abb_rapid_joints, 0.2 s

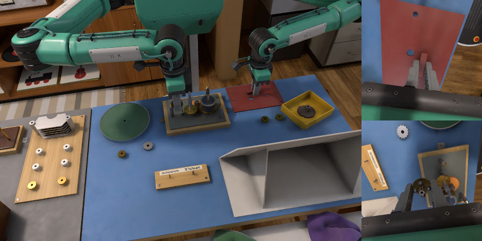R joints 94 28 -87 107 95 -94 -12, 526 -62 154, 0 -1 -100, -100 -2 0, 35. L joints 76 60 -91 137 76 -86 -12, 386 234 18, 0 0 -100, -100 -2 0, 12. Torso joints 590. Base. Camera 1145 -76 784, -65 2 -76, 12 99 -7
T_ROB_R: MoveAbsJ [94.3,27.9,-87.0,106.8,94.7,-94.1,-12.0], vmax, fine, tool0;
T_ROB_R: g_MoveTo 34.8;
T_ROB_L: MoveAbsJ [76.4,60.4,-91.2,136.6,75.8,-86.1,-11.9], vmax, fine, tool0;
T_ROB_L: g_MoveTo 11.6;
Set_torso [589.7];
Set_base [0.0,0.0,0.0];

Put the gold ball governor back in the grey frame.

T_ROB_R: MoveAbsJ [94.3,27.2,-86.8,113.0,95.7,-93.7,-5.2], vmax, fine, tool0;
T_ROB_R: g_MoveTo 0.0;
T_ROB_L: MoveAbsJ [76.3,60.3,-91.2,136.5,75.8,-86.1,-11.9], vmax, fine, tool0;
T_ROB_L: g_MoveTo 0.0;
